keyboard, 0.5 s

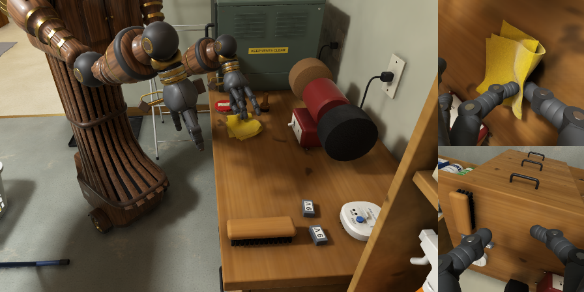R -58 437 623, 28 94 -20, -28 28 92, 44, tips 0 -31 145, 23 102 129, 0 30 147, -23 103 129. L 71 557 935, 22 83 -51, -35 56 75, 2, tips 0 21 143, 23 -78 145, 0 2 145, -23 -78 145. Camera 600, -1 59 81, 100 1 0

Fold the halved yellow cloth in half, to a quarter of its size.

L> a4 f10 w8 i2 j1 x2
